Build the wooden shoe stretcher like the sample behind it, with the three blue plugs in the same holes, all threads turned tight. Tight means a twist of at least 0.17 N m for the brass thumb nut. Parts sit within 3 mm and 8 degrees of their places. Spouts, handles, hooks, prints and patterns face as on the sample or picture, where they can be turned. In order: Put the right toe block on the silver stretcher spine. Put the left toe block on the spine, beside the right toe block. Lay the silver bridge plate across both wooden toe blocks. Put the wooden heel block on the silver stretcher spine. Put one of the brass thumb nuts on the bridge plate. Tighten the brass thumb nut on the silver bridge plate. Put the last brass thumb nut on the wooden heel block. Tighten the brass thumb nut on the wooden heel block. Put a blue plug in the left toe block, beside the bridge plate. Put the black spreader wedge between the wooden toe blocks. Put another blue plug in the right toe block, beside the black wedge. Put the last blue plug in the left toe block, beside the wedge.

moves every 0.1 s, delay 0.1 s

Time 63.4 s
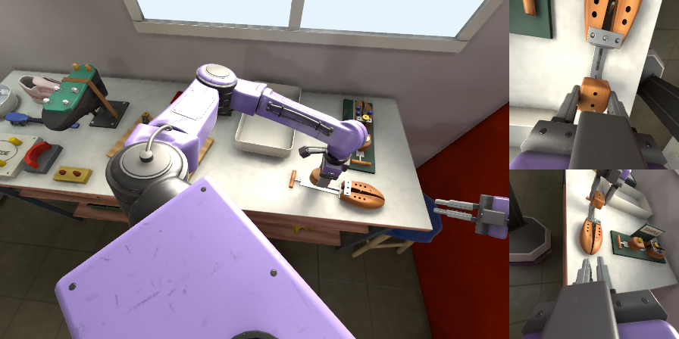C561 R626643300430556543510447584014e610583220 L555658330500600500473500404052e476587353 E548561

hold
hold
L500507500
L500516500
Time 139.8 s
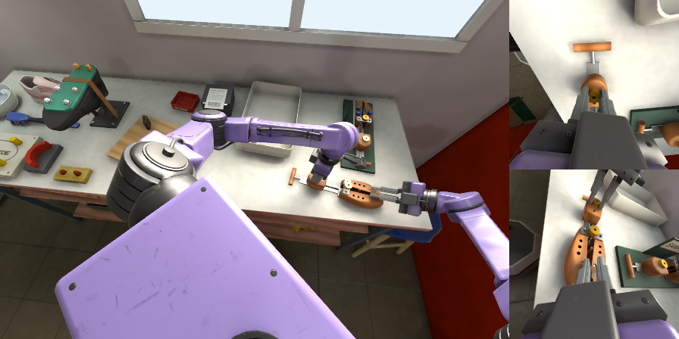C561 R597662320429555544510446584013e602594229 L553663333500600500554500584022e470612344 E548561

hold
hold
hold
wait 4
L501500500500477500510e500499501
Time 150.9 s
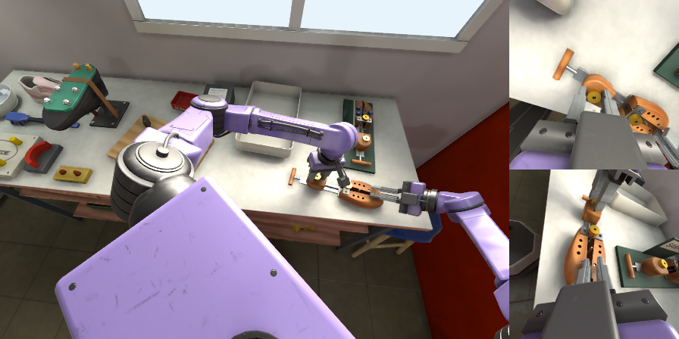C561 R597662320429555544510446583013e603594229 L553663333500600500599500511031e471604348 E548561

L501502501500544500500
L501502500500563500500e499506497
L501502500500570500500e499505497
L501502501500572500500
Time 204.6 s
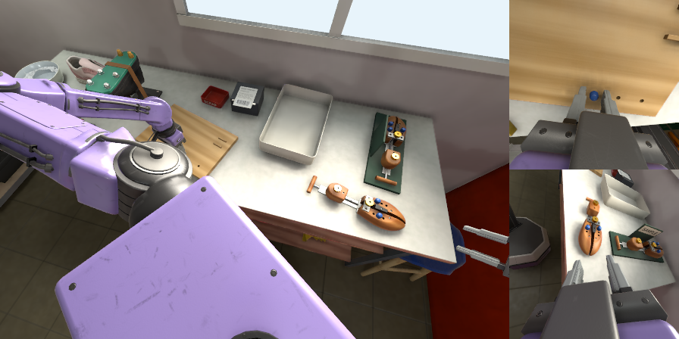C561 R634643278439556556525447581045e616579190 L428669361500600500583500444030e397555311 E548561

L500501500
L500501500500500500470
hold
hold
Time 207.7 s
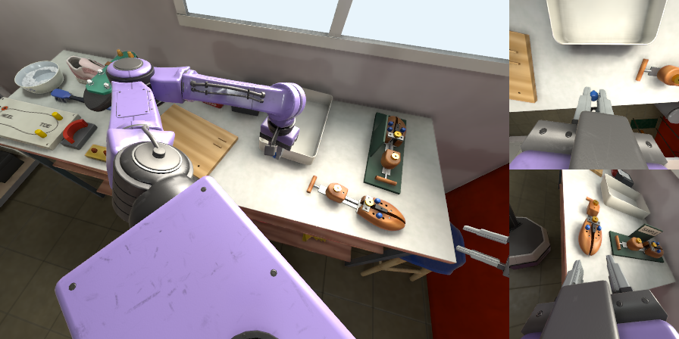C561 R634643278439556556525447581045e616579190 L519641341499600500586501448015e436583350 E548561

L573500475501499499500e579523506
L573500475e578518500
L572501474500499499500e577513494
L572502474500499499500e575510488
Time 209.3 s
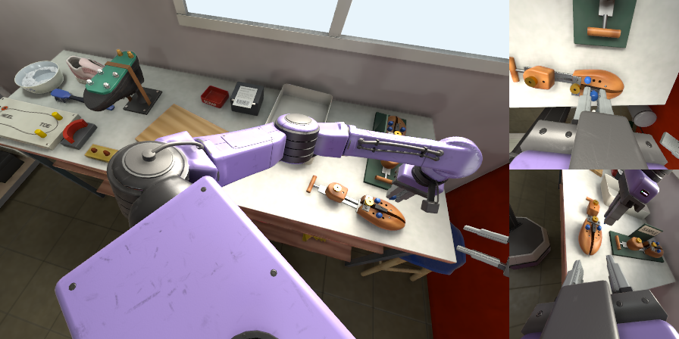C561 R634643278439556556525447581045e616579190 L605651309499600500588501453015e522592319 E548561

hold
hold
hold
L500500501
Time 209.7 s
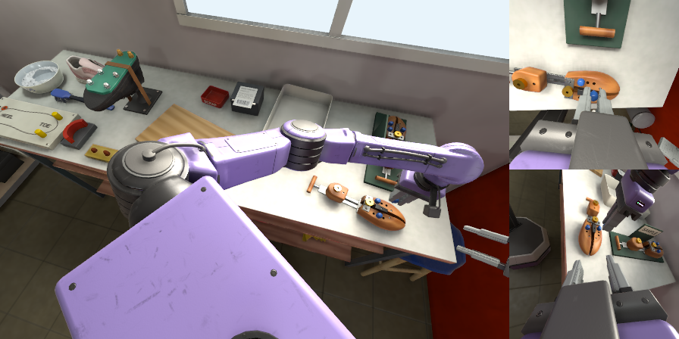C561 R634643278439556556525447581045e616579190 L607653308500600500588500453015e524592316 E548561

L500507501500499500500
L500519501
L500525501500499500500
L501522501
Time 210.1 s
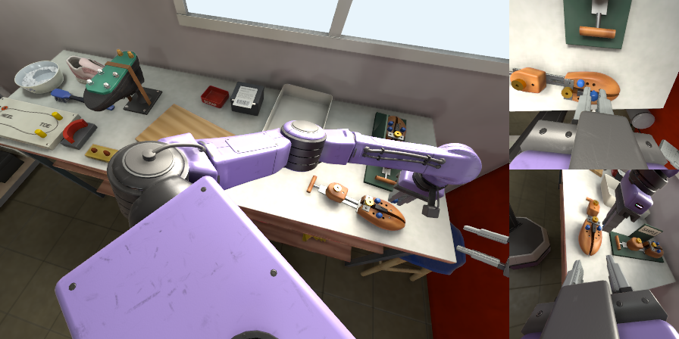C561 R634643278439556556525447581045e616579190 L607655309500600500589500454015e524593316 E548561

L501515501
L500510500
L499508500
L499508500
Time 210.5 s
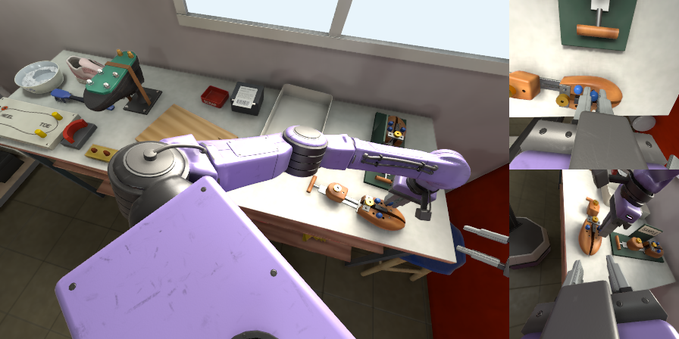C561 R634643278439556556525447581045e616579190 L607661309500600500589500454015e524594314 E548561

L500507500
hold
hold
hold
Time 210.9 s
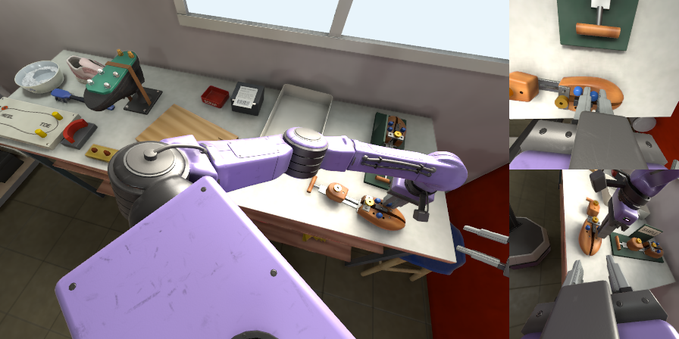C561 R634643278439556556525446581045e617579190 L607662309500600500589500454015e525595313 E548561

hold
L500510501
L500516501
L500518501
L500516501
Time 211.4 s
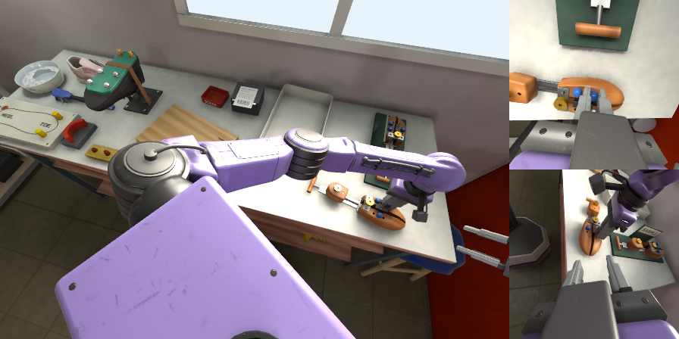C561 R635643278439556556525446581045e617579191 L608664309500600500589500454015e525595313 E548561

L500508501
L500502501e498505500
L500501501e498505501
Le498503501
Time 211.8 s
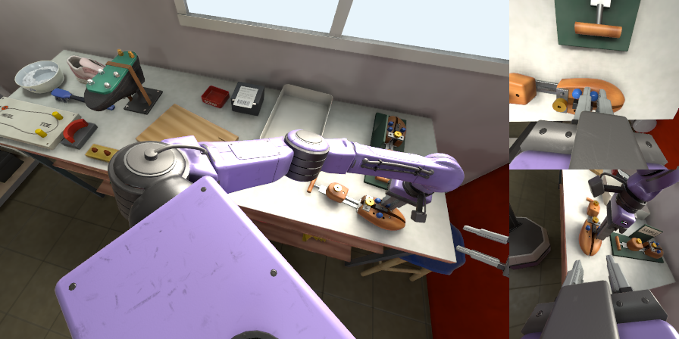C561 R634643278439556556525446581045e617579191 L608665309500600500589500454015e525595312 E548561

hold
hold
hold
L500501500500500500510
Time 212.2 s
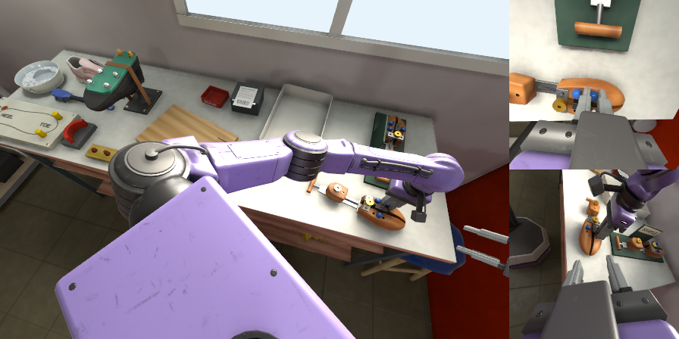C561 R634643278439556556525446581045e616579190 L607665309500600500589500454015e525596312 E548561

L500501500500500500506
L500499500
L499491500
L499479500
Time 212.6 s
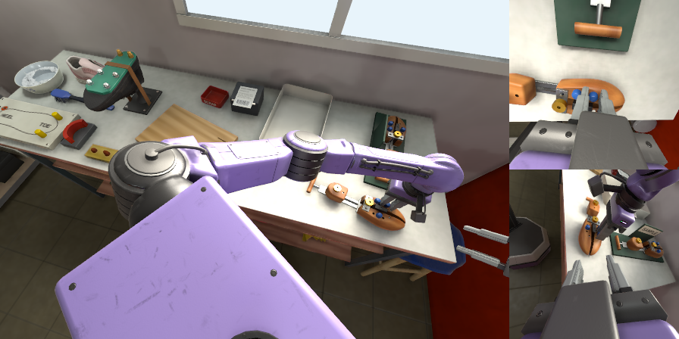C561 R634643278439556556525447581045e616579190 L607665309500600500589500454021e524596312 E548561

L499466500
L498457501500500500539e496489516
L493449500e493488521
L487445500e489487526
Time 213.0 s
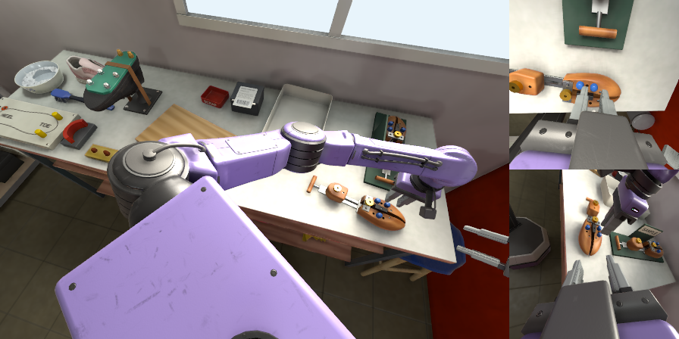C561 R634643278439556556525447581045e616579190 L607654309500600500589500454040e523593316 E548561

L478448500e485489531
L471455499
L470470499
L473484499
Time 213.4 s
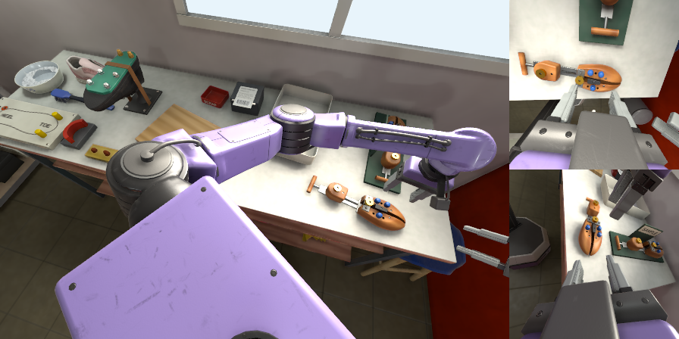C561 R634643278439556556525447581045e616579190 L600638309501600500589499454060e519590325 E548561

L482495499
hold
hold
hold
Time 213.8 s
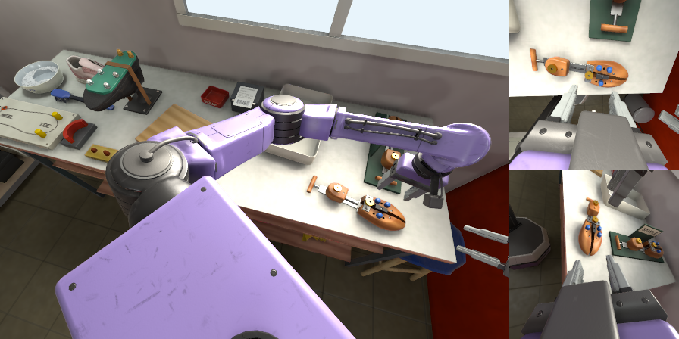C561 R634643278439556556525447581045e616579190 L595636308500600500589500454060e514589331 E548561

hold
hold
hold
hold
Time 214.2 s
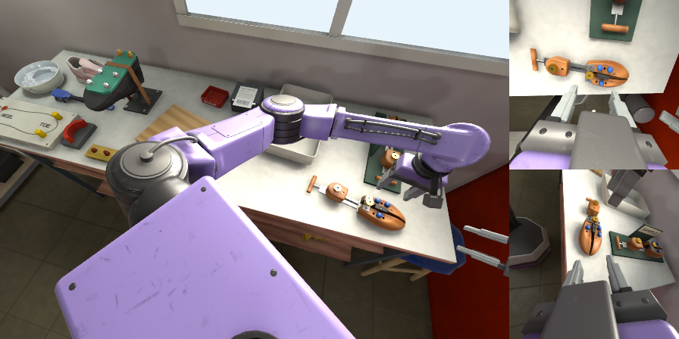C561 R634643278439556556525447581045e616579190 L595636308500600500589500454060e514589331 E548561

hold
hold
hold
hold
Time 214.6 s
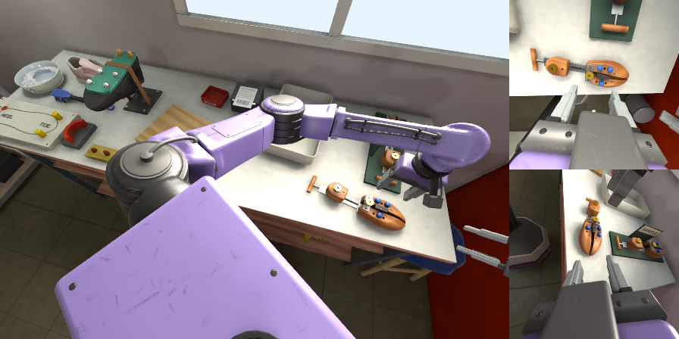C561 R634643278439556556525447581045e616579190 L595636308500600500589500454060e514589331 E548561

done
